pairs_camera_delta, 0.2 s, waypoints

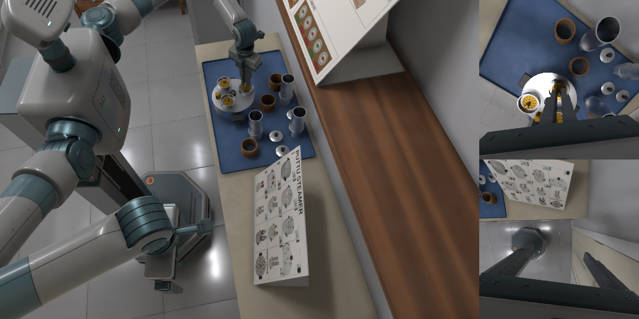R -137 220 721, 3 46 89, 1 89 -46, 128. L 26 -326 1349, 4 47 88, 80 51 -31, 11. Base. Camera 1209, -4 -47 -88

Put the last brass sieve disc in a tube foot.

R: position x=+0 y=+1 z=+0 | L: position x=+0 y=+3 z=+5 grip=-11 | base forward=+0 left=+0 turn_left=+0.0
